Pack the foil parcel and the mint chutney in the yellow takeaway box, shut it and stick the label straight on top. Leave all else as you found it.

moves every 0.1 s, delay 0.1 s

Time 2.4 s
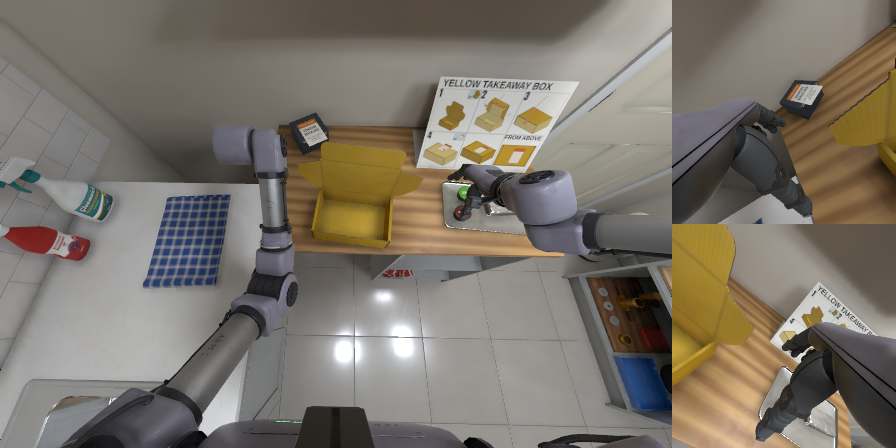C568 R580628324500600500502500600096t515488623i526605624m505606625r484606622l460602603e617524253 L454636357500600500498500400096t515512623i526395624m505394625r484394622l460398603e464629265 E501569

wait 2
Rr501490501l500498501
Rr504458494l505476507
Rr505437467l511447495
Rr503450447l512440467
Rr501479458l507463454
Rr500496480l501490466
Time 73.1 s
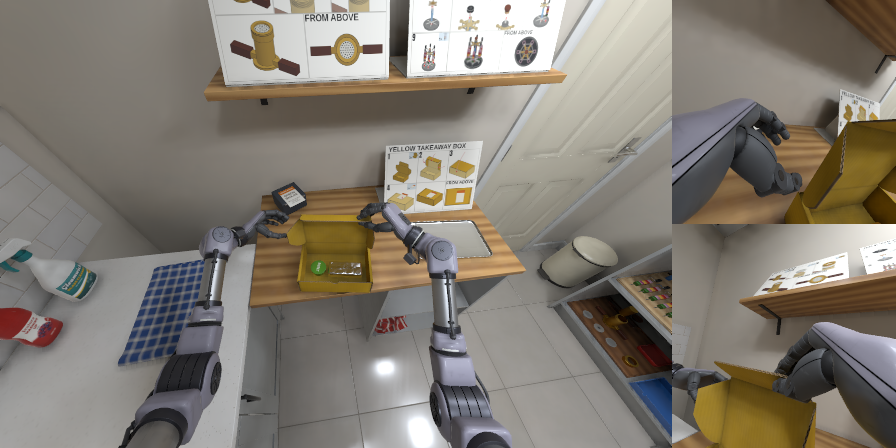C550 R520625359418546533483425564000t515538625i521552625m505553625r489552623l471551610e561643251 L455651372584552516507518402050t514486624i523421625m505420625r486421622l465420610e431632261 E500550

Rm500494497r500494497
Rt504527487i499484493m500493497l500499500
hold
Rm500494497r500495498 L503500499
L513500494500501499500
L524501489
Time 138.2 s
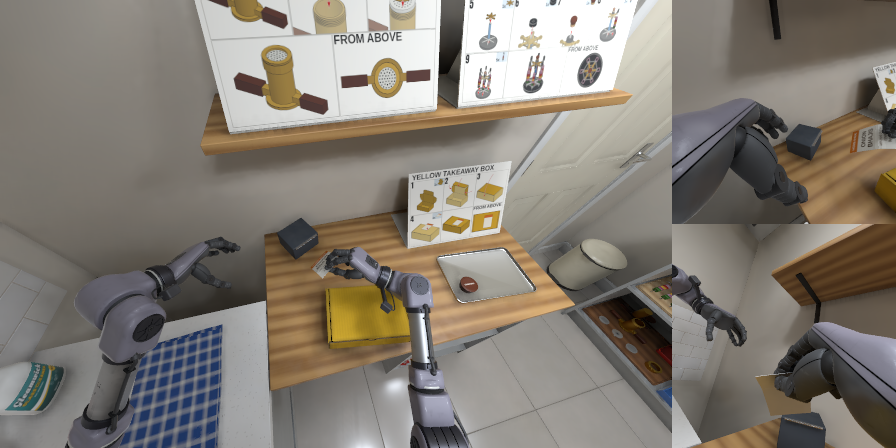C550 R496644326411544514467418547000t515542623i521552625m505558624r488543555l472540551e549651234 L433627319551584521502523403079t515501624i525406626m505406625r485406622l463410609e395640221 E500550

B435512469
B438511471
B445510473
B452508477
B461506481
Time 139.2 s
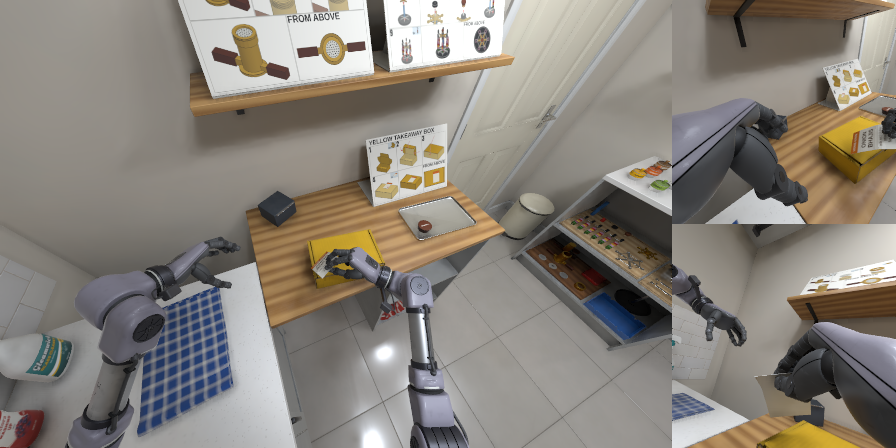C550 R496642330411544513467418547000t515542624i521552625m505558624r488543555l472540551e548648234 L432624322551584521503523403079t515501624i525406626m505406625r485406622l463410609e394637222 E500550

hold
hold
hold
hold
R504500507498504501500 L515505511505504501500t500498500i500502500m500501500r500502500l500498499
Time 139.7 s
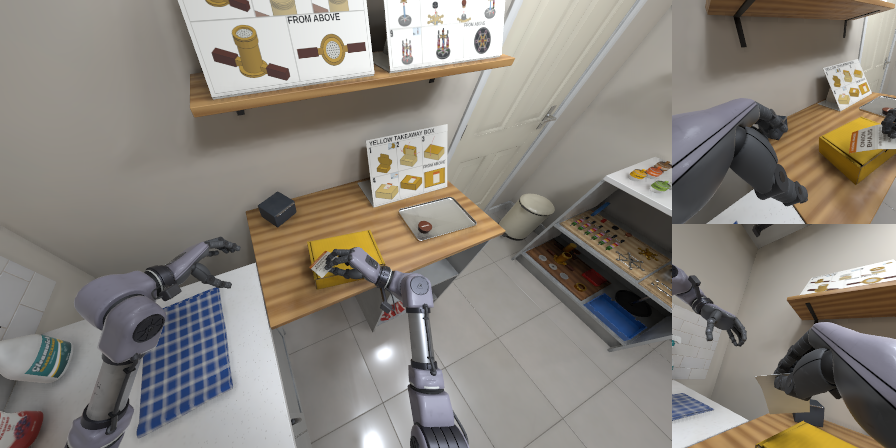C550 R496642330411544513467418547000t515543624i521552625m505559624r488543555l472540551e548648234 L432624322551584521503523403079t515501624i525406626m505406625r485406622l463410609e394637222 E500550

R507501513497507502500 L529510523510507502500t500495500i500501500r500504500l500499500
R510501516496509502500 L535512527512509503500t500499500r500501500l500499500
R508501515496510502500 L532512525513510504500t500497500i500503500m500504500r500503500l500501500
R506501514495511503500t503507497 L531512524514510504500t500497500i500504500m500505500r500503500
R508501515495511503500t503506498 L532512525514509503500t500495500i500504500m500505500r500505500l501503500
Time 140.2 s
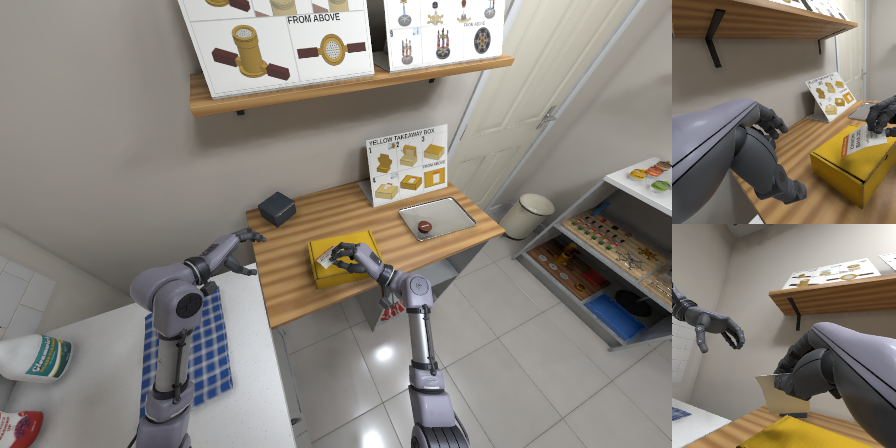C550 R499642337412542523477421556000t515543624i521552625m505559624r488543555l472540551e549649234 L447630334551581530487541410073t515497624i525409626m505409625r485409622l464413610e418647230 E500550

R508501515496510502500 L533511526514509503500t500496500i500504500m500504500r500504500
R508501516496510502500 L534512527514510503500i500501500m500501500r500505500l500500499
R508500516496510503500 L534512526514510503500t501493500i500503500m500502500l500499499
R508500516496511503500 L533512526514509503500t500498500i500502500m500503500r500502500l499497498
R508501515495511502500 L533512526514509503500t500496500i500504500m500505500r500503500l499497498
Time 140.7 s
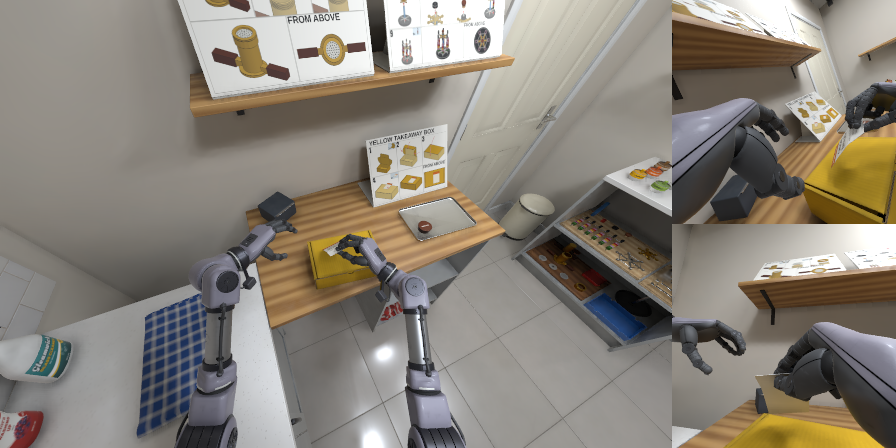C550 R504643346415539536493425566000t515542624i521552625m505559624r488543555l472540551e547649233 L466636349553575541469561427061t515490624i524414626m505414625r486416622l465419611e437647238 E500550

R507501514495510502500 L532512526513510503500t500497500i500504500m500505500r500504500l499497498
R507501515496510502500t502508497i499492497m500498499 L531512526513510503500t500496500i500504500m500505500l499497498
R507501515496510502500t502507497i499493497 L529511525513509503500t500496500i500505500m500504500r500504500l500499498
R507501515496509502500 L530512525512508503500t499500500i500500499m500501500l500502498
R507501514497507501500m500499500 L530511524509506502500t500495500i500502500m500501500
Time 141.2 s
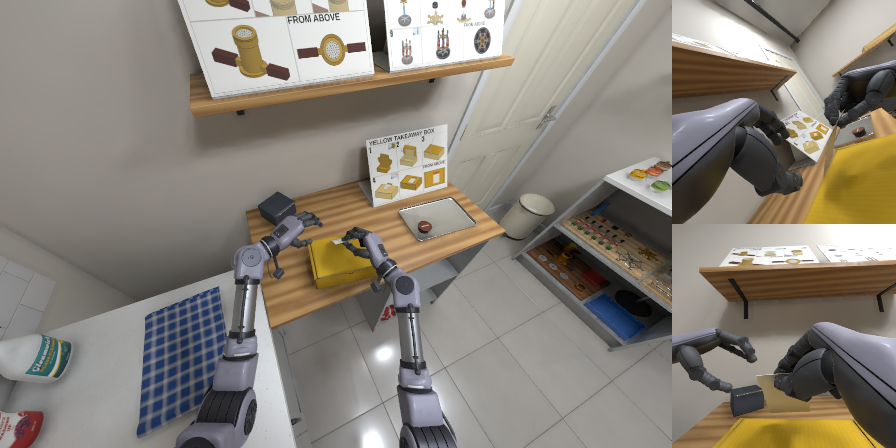C550 R508643355422539548509431572000t515542624i521552625m505558624r488543555l472540551e543648234 L483642363557567548454574451050t515485624i523420626m505421625r486421622l465419611e446641249 E500550

R505500510498504501500 L519506516505503501500t500499500i500502500m500501500l499496499
L505502505t500498500i500502500l500498500
Lt500501500i500502500l500501500
hold
hold
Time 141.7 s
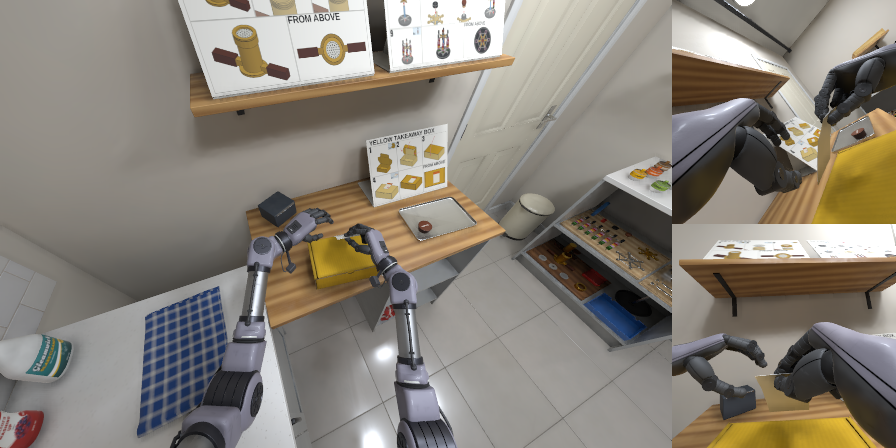C550 R510643358423540551514433573000t515542623i521552625m505558624r488543555l472540551e542647236 L490645368558564550451577458047t515484624i523422625m505422625r486422622l465420609e449636256 E500550

Ll500501500
R499500500
hold
hold
hold
R500507501 L502501501
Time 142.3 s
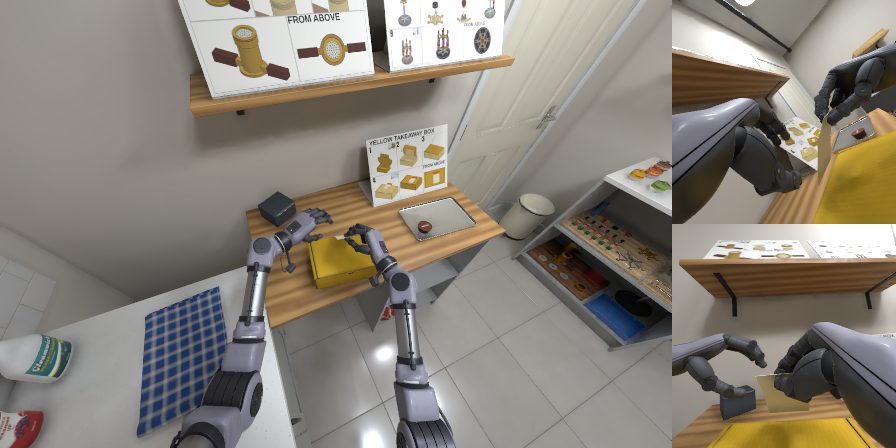C550 R510643358423540551514433573000t515542623i521552625m505558624r488543555l472540551e542647236 L490644368558564550451577458047t515484624i523423625m505422625r486422622l465421609e449636255 E500550

R500513501501500499500 L504503502
R501516500t502506498 L506503502
R501516499 L507504502
R501515496 L512506503
R501512493 L518508504
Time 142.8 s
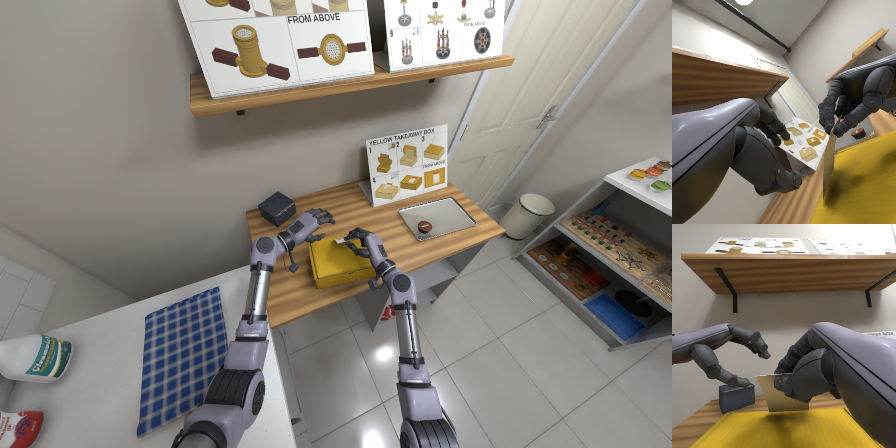C550 R510649358424540551513432572000t515542623i521552625m505558624r488543555l472540551e544647236 L493646369558564550451577458047t515484624i523423625m505422625r486422622l465421609e451635256 E500550

R502511492 L520509503
R502511492 L520510504
R502511493 L520511504
R502511494 L519511504
R502513495 L517513503
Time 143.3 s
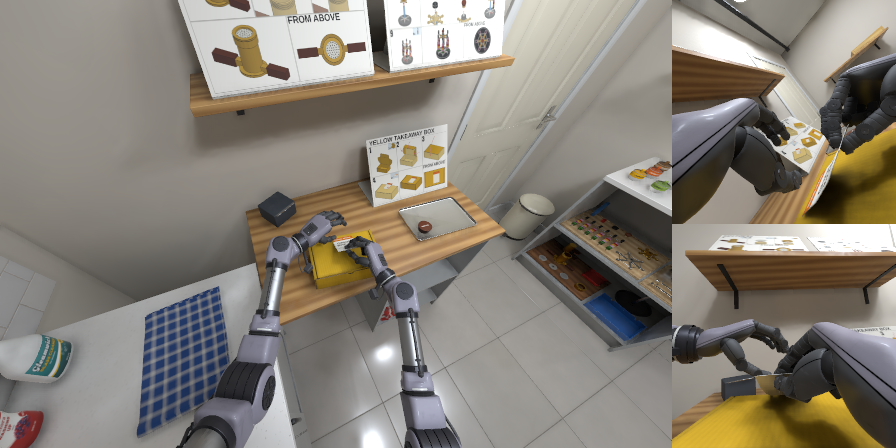C550 R511656354424540551513432572000t515542623i521552625m505558624r488543555l472540551e545649232 L503651371558564550451577458047t515484624i523423625m505422625r486422622l465421609e456632259 E500550

R501514495 L514514502
R501512496 L510515502
R501508497 L506514501
L503512501
L501510500
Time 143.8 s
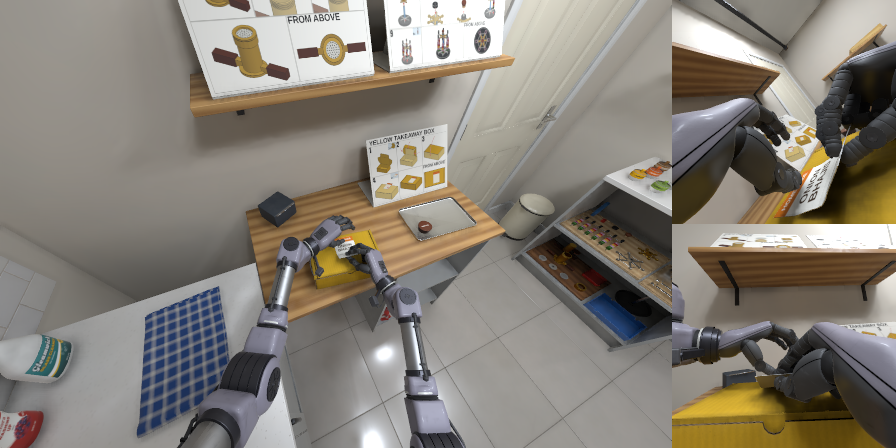C550 R512662352424540551513432572000t515542623i521552625m505558624r488543555l472540551e548650230 L510659372558564550451577458047t515484624i523423625m505422625r486422622l465421609e458629262 E500550

R500500500 L500506500
hold
Lt499505501
L500502499t499506501
Rt501505499i500495499 Lt499507501
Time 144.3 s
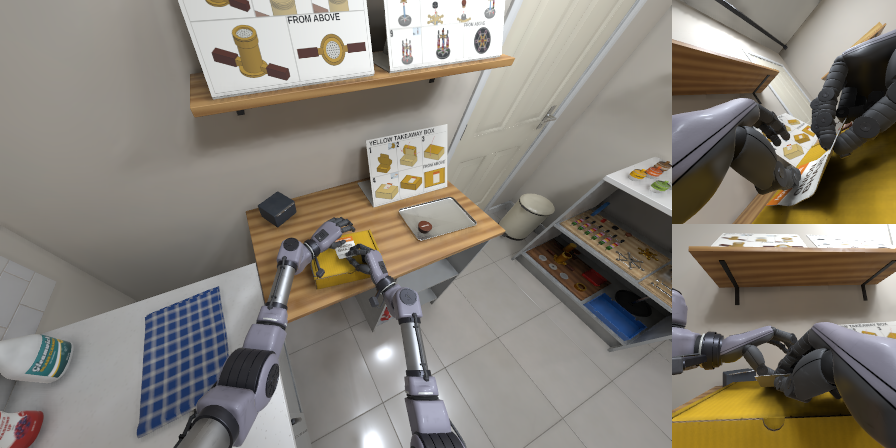C550 R512662352424540551513432572000t515542623i521552625m505558624r488543555l472540551e548650230 L510661373558564550451577458043t516480624i523423625m505422625r486422622l465421609e458628263 E500550

Rt500502500i500498500m500499500 Lt499508500
Rt500499500i500500499m500501500 Lt499509500
Ri500501499 Lt499510500
Rm500502500
Rt500499500i500502500m500502500 Lt499510501
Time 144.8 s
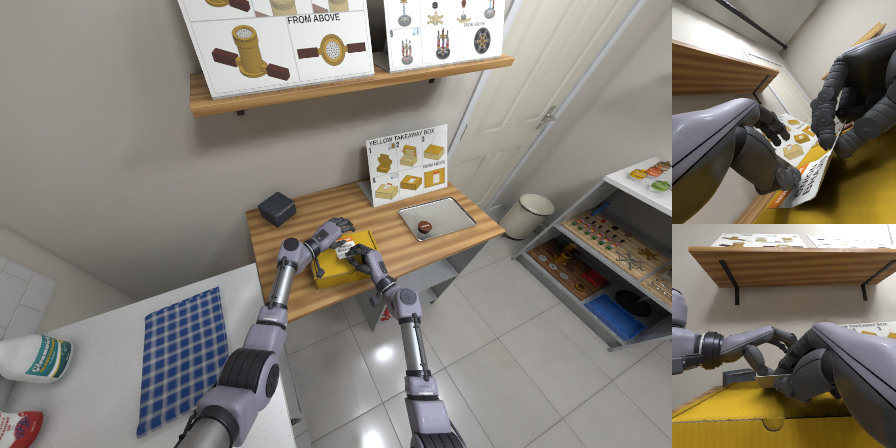C550 R512662352424540551513432572000t515541624i521553624m505559624r488543555l472540551e548650230 L510661373558564550451577458044t515481624i523423625m505422625r486422622l465421609e458628263 E500550

Rt500496500i500503500m500504500 Lt499511501
Rt500492500i501507500m500504500r500499503l500499502
Rt501490501i501507501r500497506l500499504 Lt498511500
Rt501491501m500501501r500497507l500499504 Lt498512500
R500500498t502491501i500504501r500498506l500499505
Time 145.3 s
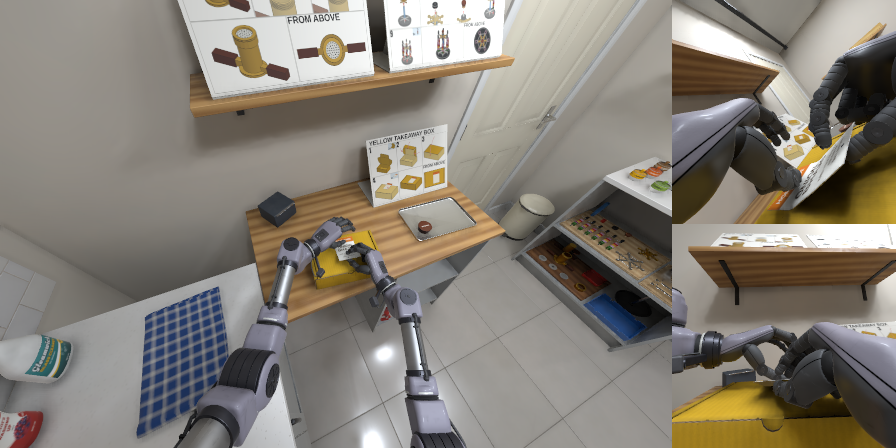C550 R512662352424540551513432572012t514535624i522559625m505564624r488542558l472539553e548650230 L510660373558564550451577458045t516482624i523423625m505422625r486422622l465421609e458628263 E500550

R505500491i500502500r500500504l500499504 Lt498512500
R511499484t503493500i500502500r500500503l500499504
R515499481 Lt497511500
R516498481t502495500i500503500m500502500
R519497482 L499502498500500500500
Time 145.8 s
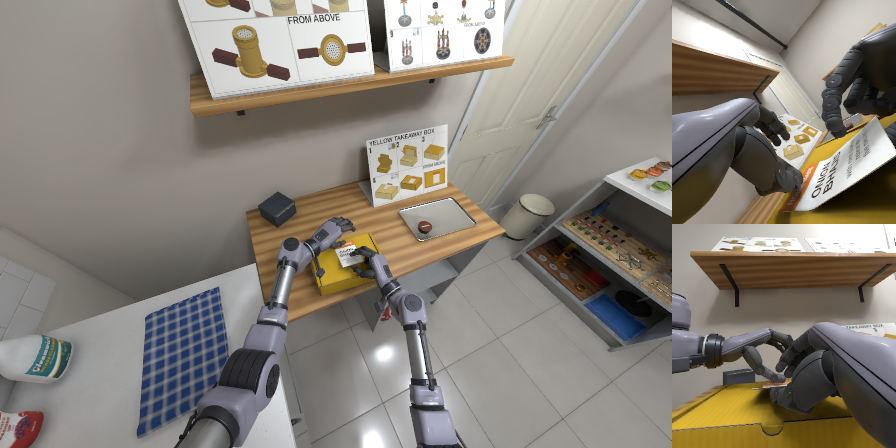C550 R516662347424540551513432572022t515527624i522563625m505564625r489540565l473538559e550652225 L510660373558564550451577458046t517484624i523423625m505422625r486422622l465421609e458628263 E500550

R524495483t502496500i500503500m500503500 L499500498500501500500t496511500
R532490489t501496500i500504500m500504500 L500495496500502500500
R537485494t500497500 L501492492500503501500
R535485496t499496500i500505500m500505500 L504494486499505501500t499505500
R531486498m500503500 L505498481499507501500t501496501
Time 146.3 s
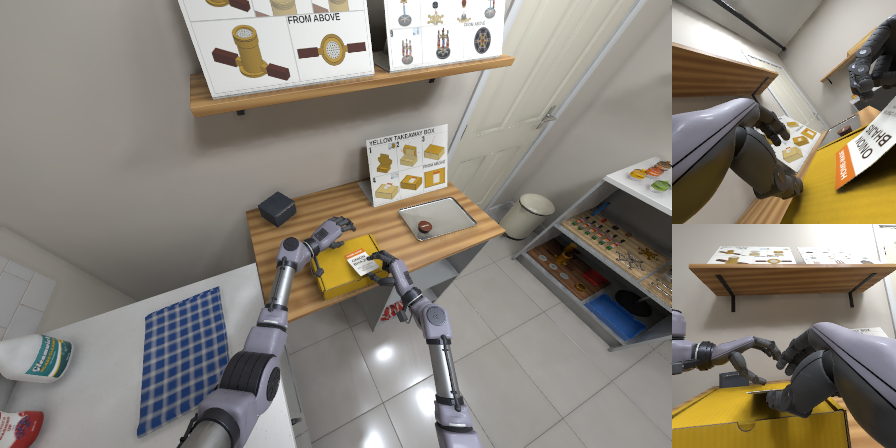C550 R530657340424540551513432573033t517521624i522568625m505569625r489540566l473538559e563653218 L510658371559564548450576459056t513493624i523423625m505422625r486422622l465421609e459629261 E500550

R529486499t499495500i500505500m500505500 L504502482500507500500t502492500
R528487500t499497500i500503500m500503500 L504505486500505500500t502492500
R524488500t499496500i500504500m500504500 L502508492500504500500t501494500
R519490500 L501509496
R518490501t499495500i500505500m500505500 L500500496500503500500
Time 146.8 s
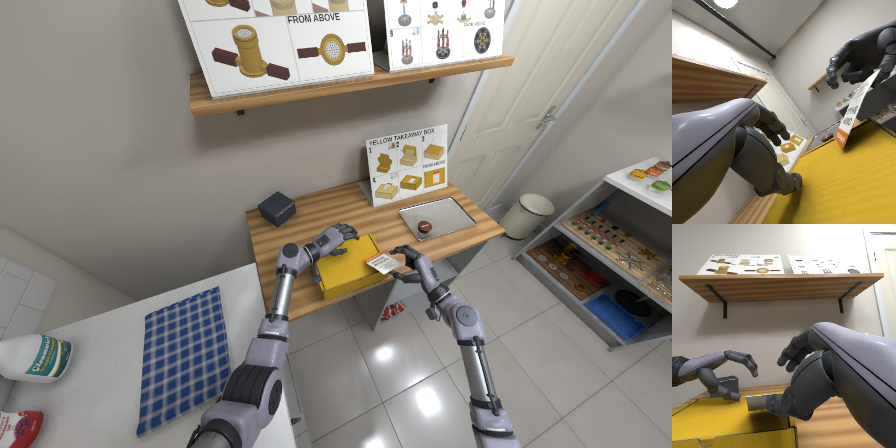C550 R546650339424540551513432573044t515515624i523574625m505575625r489540566l473538559e578651217 L513660363563565542445576464048t515486624i523423625m505422625r486422622l465421609e459633257 E500550

R519489501t499498500i500502500m500502500 L502491492499505500500t500501500
R516489501t500495500i500505500m500505500 L504491486499506501500
R511491501t500498500i500502500m500502500 L505496481499506501500
R509493500t500495500i500505500m500505500 L505502481500506501500
R510492500t500498500i500502500m500502500 L504505484500506501500
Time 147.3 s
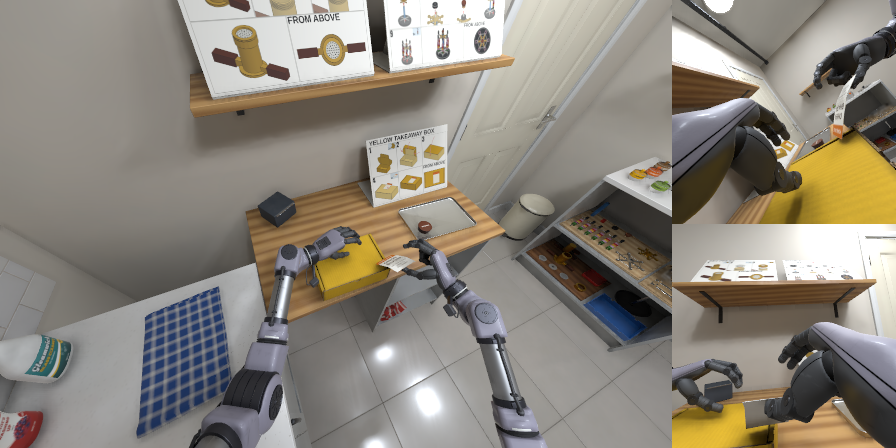C550 R555645340424540551513432573056t515510624i524580625m505580626r489540566l473538559e587647217 L514658356566566536442575468047t515484625i523423625m505422625r486422622l465421609e460635254 E500550

R510492501t500495500i500505500m500505500 L503508491500504500500
R508494500 L501510497
R505497500 L499508500500501500500
R501499500
Rt501500500
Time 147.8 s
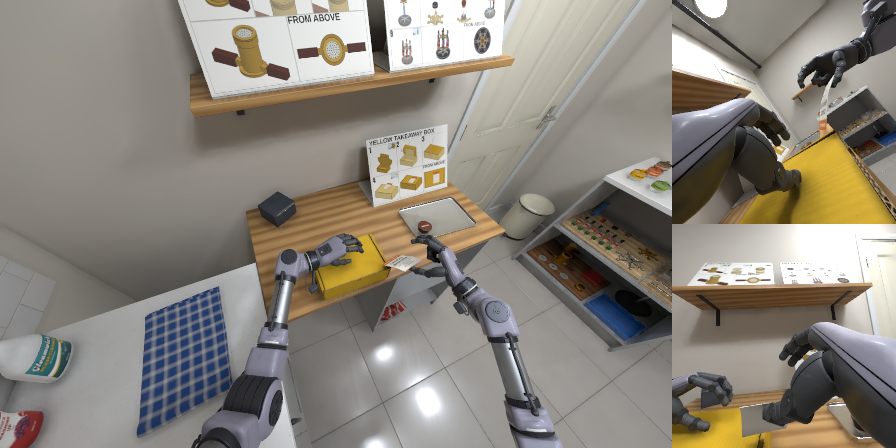C550 R559641340424540551513432573066t515505624i524585625m505586625r489540566l473538559e592645217 L515661352567567532439575472044t515482624i523423625m505422625r486422622l465421609e459636253 E500550

Rt501501500 Lt499504500
Lt499505500
R502499500t500500499i500502500m500502500 L500496499
R505496500 L499484499t499506500
R506494500t500498500i500503500m500503500 L492474498498498499500t500505500i500497500m500498500r500497500l500498500
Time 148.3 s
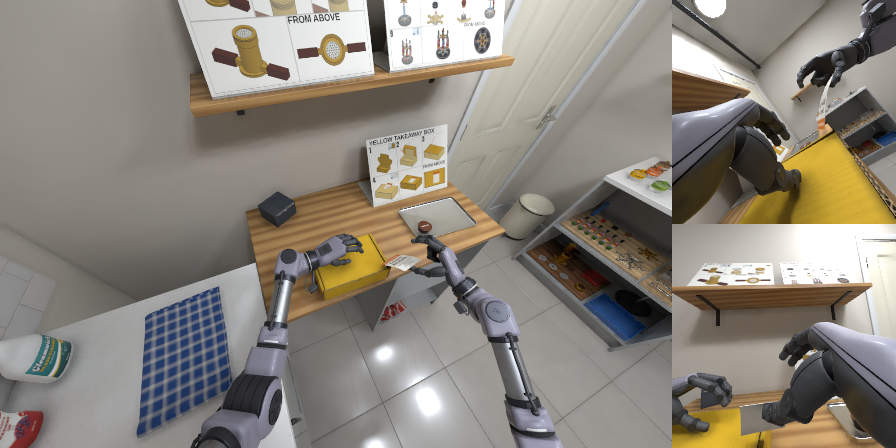C550 R559641340424540551513432572066t515505624i524586625m505586625r489540566l473538559e593645217 L515661352567567531439574472046t515484624i523423625m505422625r486422622l465421609e459636253 E500550

R505494501 L478473495494494498500i500496500m500497500r500496500l499497500
R504496500t500498501i500502500m500502500 L465475492491491497500t500501500m500497500
R504496500 L460478490491489496500t500504500i500495500m500495500r500495500l499497500
R505496500t500498500i500502500m500502500 L459478490491489496500t500502500i500498500m500497500r500498500
R505495500 L457478490490489497500t500505500i500495500m500495500r500495500l499495500
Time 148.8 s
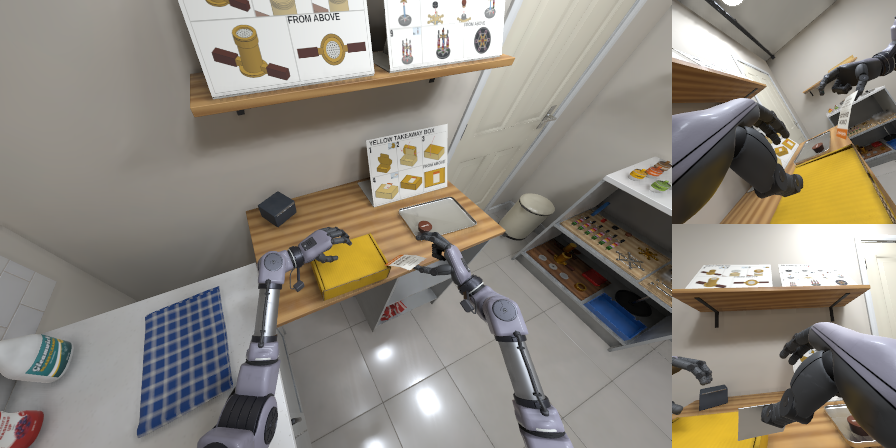C550 R562638340424540551513432573072t515503624i524589625m505589625r489540566l473538559e596643218 L502647349566568532447573457056t515489624i524418625m505418625r486418622l465418609e456642245 E500550

R504496501t500498500i500502500m500502500 L458479491490489497500t500501500i500498500m500498500r500499500l500498500
R504495501t500498500 L458479491490489496500t500504500i500496500m500496500r500496500l500498500
R504496500 L466483492492491497500t500507500i501494500m500494500r499494500l500498500
L484491496m500494500l499497500
Lt500504500l499497499
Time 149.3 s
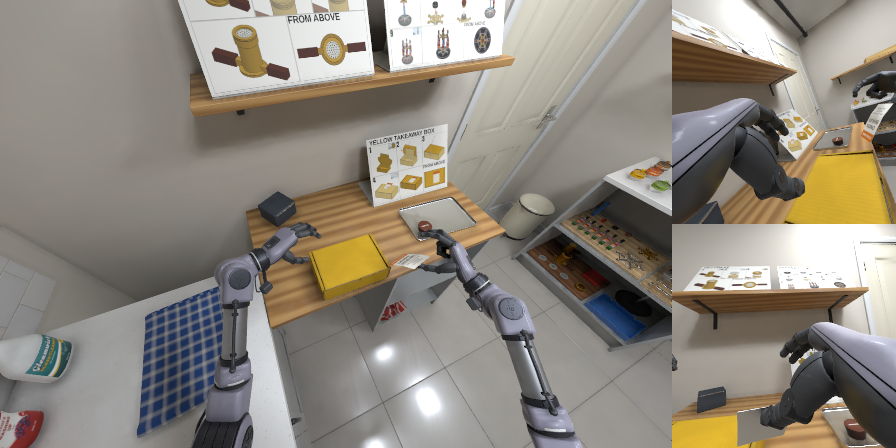C550 R564636340424540551513432573077t515500624i525591625m505592625r489540566l473538559e598641218 L480636344564570533462566435068t515495624i524412626m505412625r486412622l464413609e444647238 E500550

Rt500501500 Ll499497499
L500500500500500500500r500499500
hold
Rt500501500
hold
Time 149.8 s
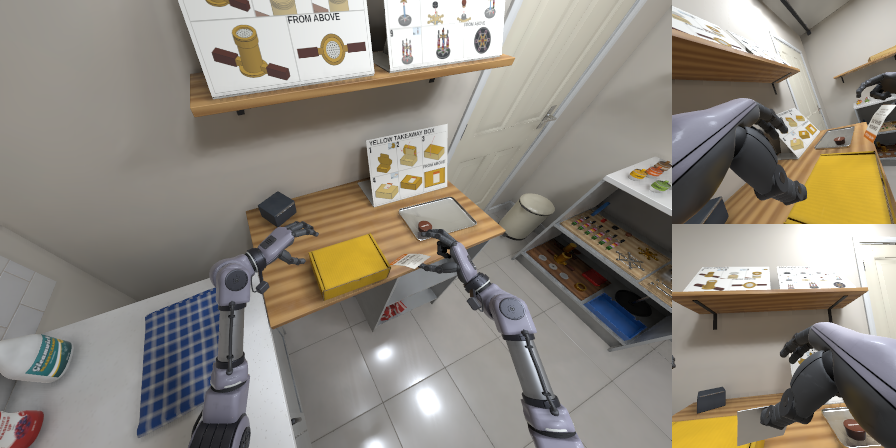C550 R565636340424540551513432572076t515501624i525591625m505592625r489540566l473538559e598641218 L479635343564570533462565434075t515499624i525409625m505408625r485408622l463409608e444647238 E500550

Rt500501500 B499501498
B494508487
B485519470
B477531453
B471538443
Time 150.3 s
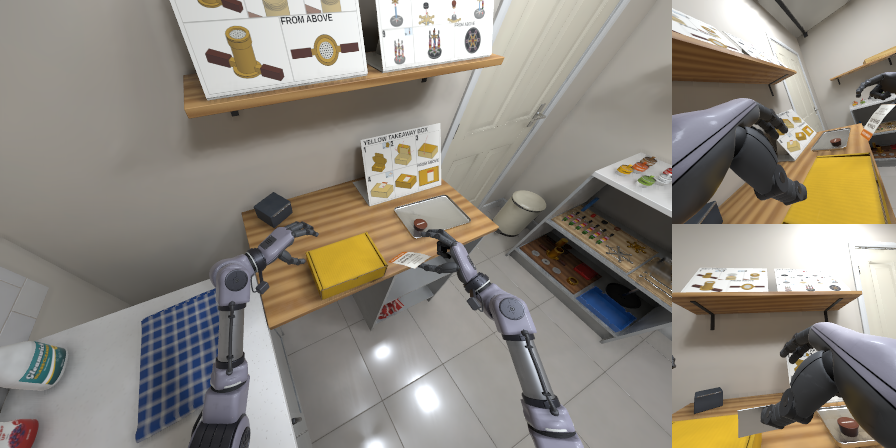C550 R563636338424540551513432572075t515502624i525592625m505592625r489540566l473538559e597643216 L477636341564570533462565434075t515499624i525409625m505408625r485408622l463409608e442649235 E500550

B470539439
L500500500 B472537443
B477530453
B485519470
R501499502501500500500
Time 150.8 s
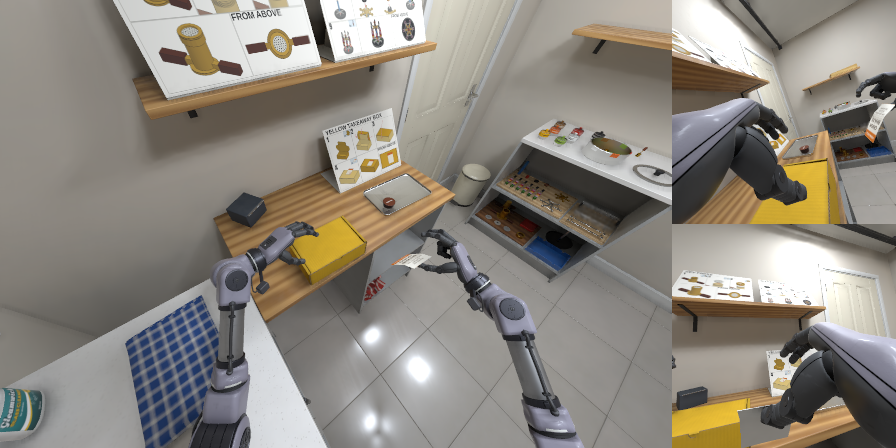C550 R567638340423540550512433573075t515502624i525592625m505592625r489540566l473538559e602643218 L481638342563570533463565434075t515499624i525409625m505408625r485408622l463409608e447649237 E500550

hold
hold
hold
hold
Rt500501501
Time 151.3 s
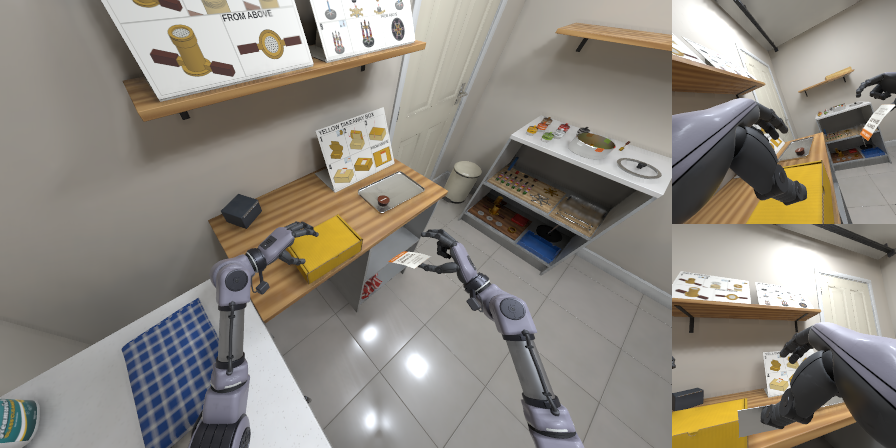C550 R564640343423540551512432572075t515502624i525592625m505592625r489540566l473538559e599645221 L478639346563570533463565434075t515499624i525409625m505408625r485408622l463409608e444651240 E500550

hold
hold
hold
hold
Rt500499500
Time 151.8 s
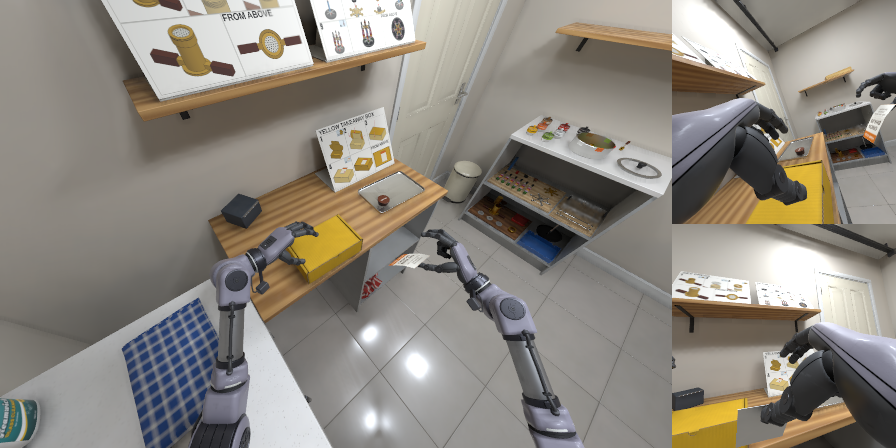C550 R564640343423540551512432572074t515502625i525592625m505592625r489540566l473538559e599645221 L478639346563570533463565434075t515499624i525409625m505408625r485408622l463409608e444651240 E500550

Rt499499499
R492500503t500496499i500497500m500497500 L499501503501499500500t500498500r500502500l500501500
R474501511500498498500t500498500i500499500m500499500 L497503510503497502500t500494500i500503500m500502500
R457502519500497496500t500504501i500498501m500497500r500500499l500500499 L494505517504495503500t500497500i500502500l500502501
R451502522500497495500t500510501i500496500m500496499r500500497l500500497 L493505520505493503500t500498500i500501500m500501500r500503500l500502501
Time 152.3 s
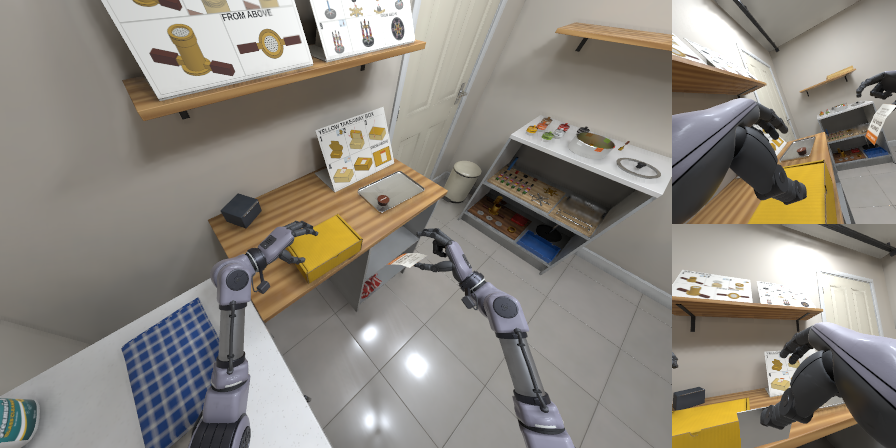C550 R559640345423541550511432572075t515500624i524590625m505590625r489540566l473538559e593648224 L478640348562570536463566435073t515496624i525409625m505408625r485409622l463410608e444651241 E500550

R451502521500497494500 L493506519506493504500t500494500i500503500m500502500r500505500l501504501
R453502520500497494500t501510500i500495500m500496500r500500497l500500498 L494506518506493504500t500497500m500502500r500501500
R452502521500497495500t500502500i500499500m500499500r500500497l500500498 L494506519505493503500t500497500i500505500m500505500r500503500l501504500
R451502521500497495500t500504500i500499500m500499500l500500498 L494506519505493503500t500499500m500505500r500503500
R453502520500497495500t500498500i500501500m500501500r500500497l500500498 L494506518506493504500t500497500i500505500m500505500r500505500l501503500
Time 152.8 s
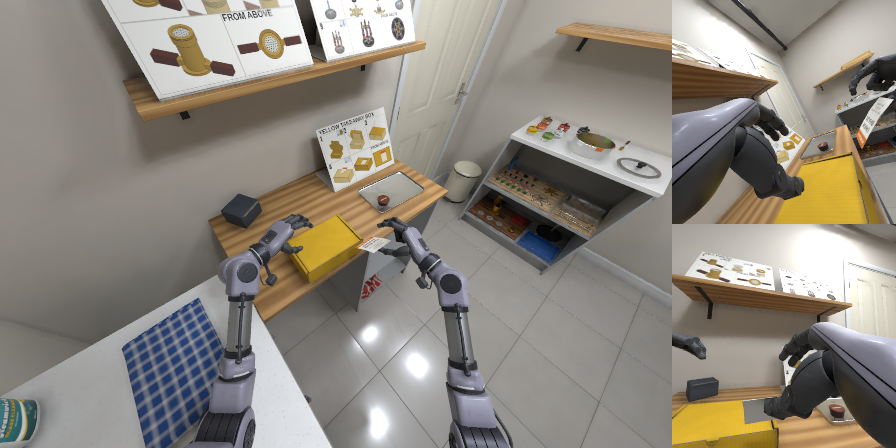C550 R535642352425548545500431572058t515512625i524585626m505585625r489540562l473538556e567652234 L476644355552569550467570437063t515491624i524414625m505412625r486413622l464415610e449650239 E500550

R452502520500497495500t500502500i500499500m500499500r500501497l500501498 L494506519506493504500t500499500i500501500m500501500r500504500
R452502520500497495500t500498500i500501500m500501500l500501498 L494506519506493503500t500494500i500503500m500501500r500505500l501504500
R453501520500497495500t500502500i500499500m500499500r500501498l500501498 L494506518506493503500t500498500m500502500r500502500l500501500
R452502521500497495500t500498500i500501500m500501500r500501498l500501498 L494507519505493504500t500496500i500505500m500505500r500503500l501503500
R453502521500498495500t500502500i500499500m500499500 L494506519504494503500m500505500r500502500
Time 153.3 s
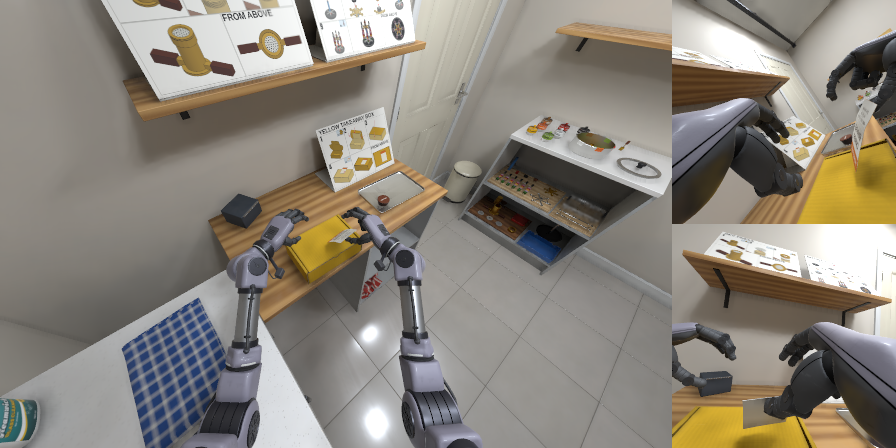C550 R509644363426554540489432572059t515512625i524585626m505585625r488541558l473539553e546645247 L472647365541566563470575441054t515487624i524419625m505417625r486420622l465420610e451648243 E500550

R460501517500498496500t500503500r500501499l500501499 L495505516503495502500i500501500m500501500
R478500509t500510498i499492499m500492499r500501499l500501499 Lt500493500i500503500m500501500
R495501502t500510498i499491499m500491499 L500501502t500499500i500501500m500502500
Rt501511498i499489499m500489499r500501500 Lt500501500m500502500
Rt501509498i499491499m500490499
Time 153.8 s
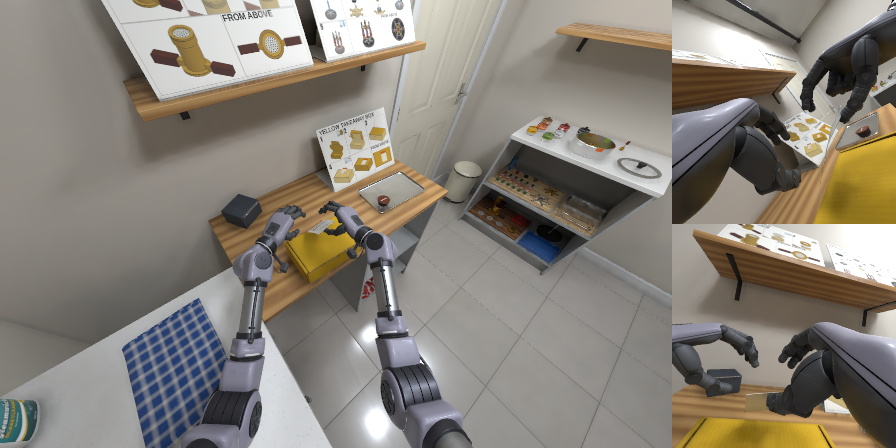C550 R494641371428558538483432572044t515520624i523578625m505579624r488543555l472540551e539633256 L471646373534564569472577442045t515482624i523423625m505421625r486421622l465421610e453643246 E500550

Rt500508498i499492499m500492499
Rt500507499i499493500m500493500
Rt500506499i500494500m500494500 L501500500
Rt500505500i500495500m500495500
Rt500505499i500495499m500495499
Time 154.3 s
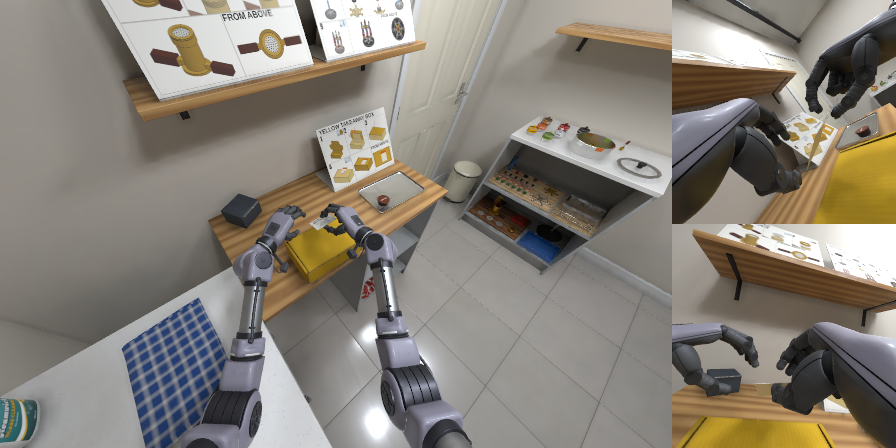C550 R493644370428558538484432572017t516533622i522565624m505565623r488543556l472540551e537637255 L470649372534564568472577442047t515484624i523423625m505422625r486421622l465421610e451646246 E500550

Rt500505499i500495499m500495499
Rt500505499i500496499
Ri500497500m500497500
R501503500498500501500t500497501i500500501m500500501
R503511499495499503500t500495502m500501502
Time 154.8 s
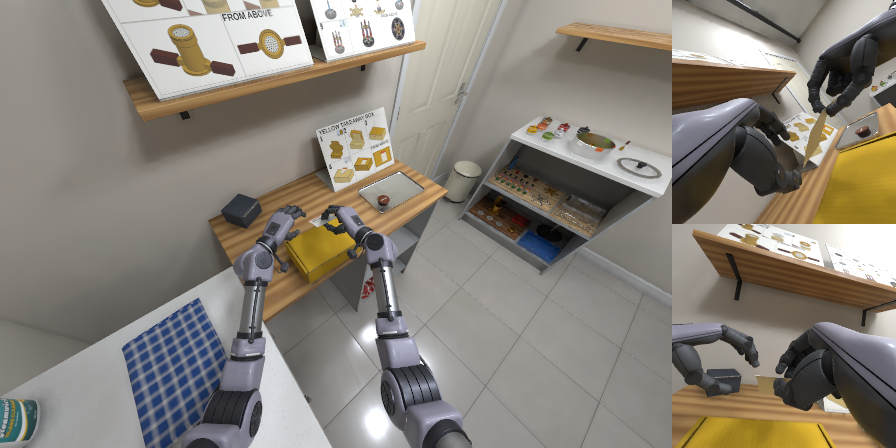C550 R493644370428558538484432572006t516539621i522559623m505559622r488543556l472540551e537637255 L470649372534564568472577442047t515484624i523423625m505422625r486421622l465421610e451646246 E500550

R504518497492499505500m500500501r500499501l500499501
R505521497491499505500t500499501i500499500 L501500500
R503518497492498504500t500502500i500498500m500498500
R502510499t500504499i500498500m500498500
R501502500499500501500t500505498i500498499m500497499l500501500
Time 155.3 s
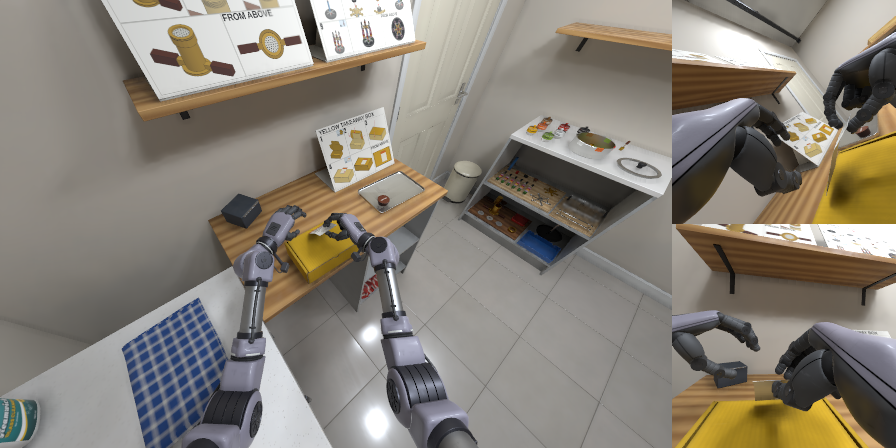C550 R495653368423557529487441580009t516535623i522559624m505559624r488542557l472540552e540637255 L470649372534564568472576442047t515484624i523423625m505422625r486421622l465421610e452646246 E500550

Rt500503499m500499499r500501499l500501499
Rt500499501i500500501m500499500
R499499500502500499500m500500501r500500501l500499500
R498498500507500497500l500499501
R498497500511500495500t500501500i500498499m500499500
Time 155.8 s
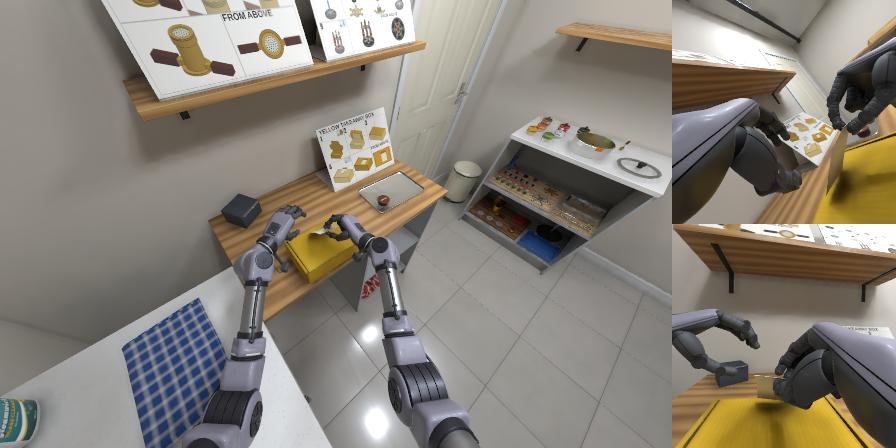C550 R495653368423557529487441580005t516537623i521558625m505557624r488543556l472540551e541637255 L471649372534564568472577442047t515484624i523423625m505422625r486421622l465421610e452646246 E500550

R498496500513500494500t500502500m500498500l500500501
R498496500511500496500
R499498500506500498500i500499500
hold
Rt500501500m500499500
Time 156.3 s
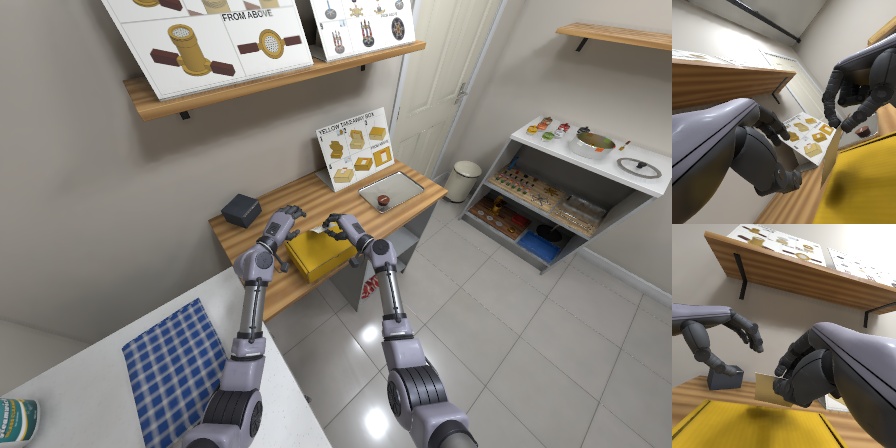C550 R494652369427556540482429568002t516538623i521556624m505555624r488543557l472540552e540638254 L470649372534564568472576442047t515484624i523423625m505422625r486421622l465421610e452646246 E500550

hold
Ri500499501
Rt500501499i500499500m500499499
Rt500502500i500498500m500498500
Rm500498500
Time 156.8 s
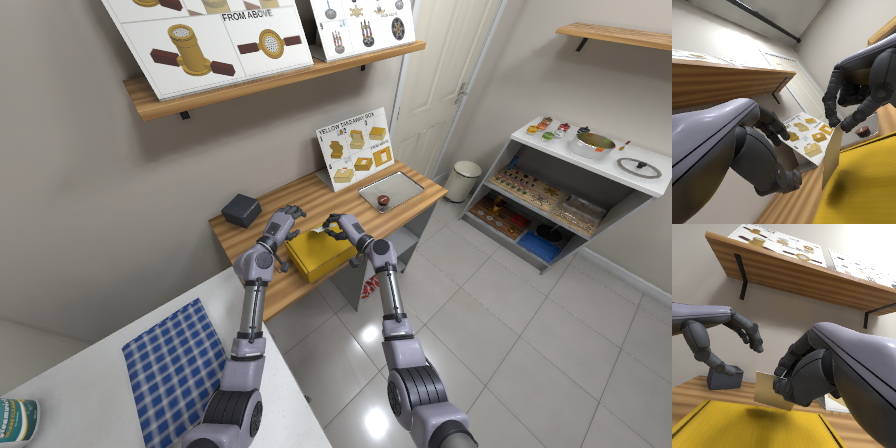C550 R494652369427556540482429568001t516539623i521554625m505555624r488543557l472540552e540638254 L470649372534564568472577442047t515484624i523423625m505422625r486421622l465421610e452646246 E500550

R499500500501498498500
R498499501503493494500t500502499i500498499m500498499 L500501499501500500500
R499501502504490493500t500503499 L501502500
R500506502503493495500t500504499i500497500m500498499 L504503503
R501511499t500505498m500498499r500500499l500500499 L508505505
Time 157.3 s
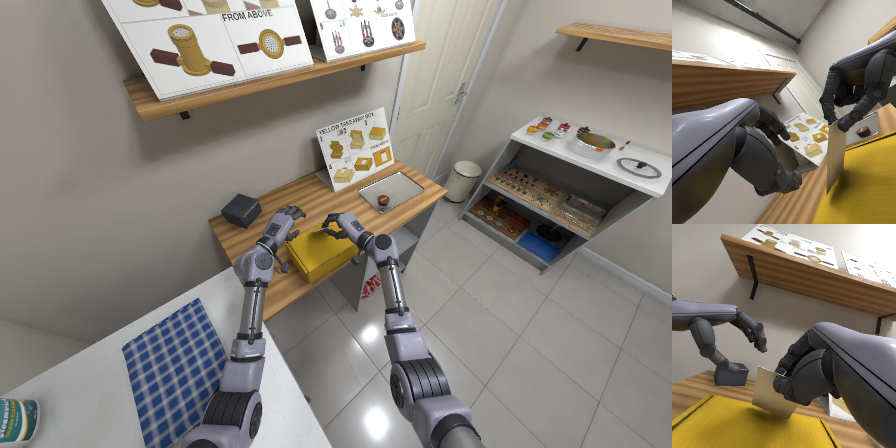C550 R493652369428559536472428563000t516540623i521553624m505553624r488543557l472540552e542635258 L471650372534564569472577443047t515484624i523423625m505422625r486421622l465421610e452646246 E500550

R502513496500499499500t500506498i500496499m500497499 L512507507
R504512495t500507498i500496498l500501499 L516508509
R505511495 L518509511
R504511494t501507498m500497499 L518510511
R503511494i500495499r500501499 L517510509
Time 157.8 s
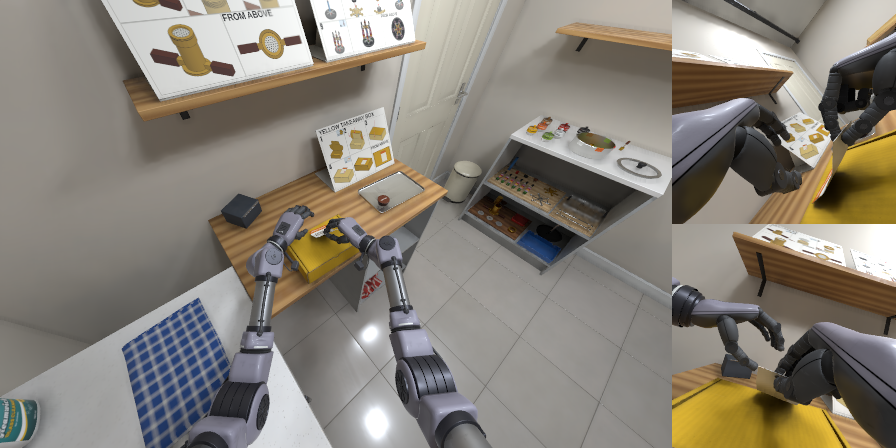C550 R495658367428561534468428561000t515541623i521553625m505552624r488543557l472540551e545635258 L478654376534564569472577443047t515484624i523423625m505422625r486421622l465421610e456643249 E500550

R503511495i500495498m500496498 L517511509
R504513496t501508497i500494498 L516513508
R503513497 L513514507
R502511497t501509497 L510514505
R502509497 L507514503
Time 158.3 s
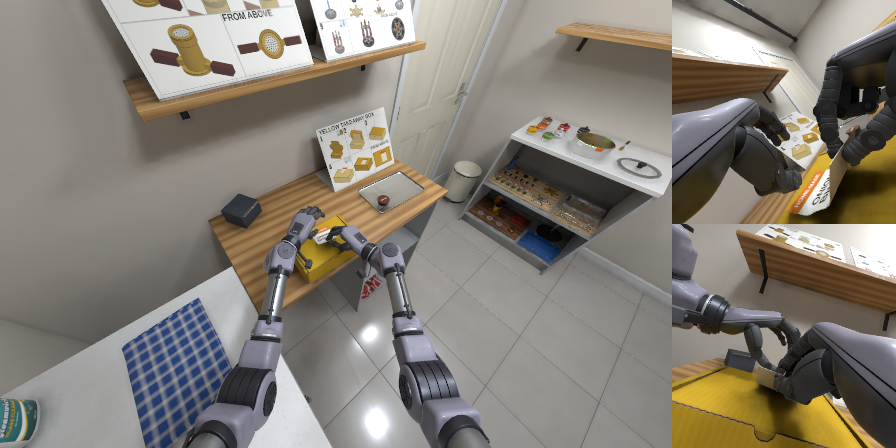C550 R497665365428561534468428561000t516541623i521553625m505552624r488543556l472540551e546637256 L486660381534564569472577443047t515484624i523423625m505422625r486421622l465421610e459639254 E500550

L503512501
Rt501509497i499494498m500496499 L500510500
Rm500496498 L499509501
Rt501510496i499493497m500495498 L500509500
R500500500t502511496 L500507499
